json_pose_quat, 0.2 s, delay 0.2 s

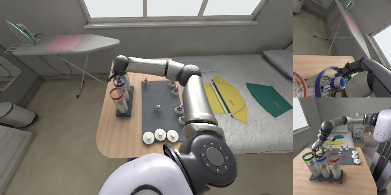R 584 -11 269, -1 1 -100, 96 27 -1, 21, tips 12 20 105, 20 53 106, 5 55 105, -9 34 54. Base. Head -21 57. Camera 116 -26 734, 50 -19 -84, -36 -93 0
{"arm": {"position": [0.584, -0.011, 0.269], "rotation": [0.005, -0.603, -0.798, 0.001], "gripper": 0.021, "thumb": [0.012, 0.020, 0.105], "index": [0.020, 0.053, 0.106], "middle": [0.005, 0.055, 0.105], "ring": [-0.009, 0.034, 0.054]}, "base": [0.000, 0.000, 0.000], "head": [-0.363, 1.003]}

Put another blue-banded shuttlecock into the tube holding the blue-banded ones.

{"arm": {"position": [0.584, -0.012, 0.276], "gripper": 0.026, "thumb": [0.012, 0.016, 0.105], "index": [0.021, 0.056, 0.106], "middle": [0.005, 0.058, 0.105]}}
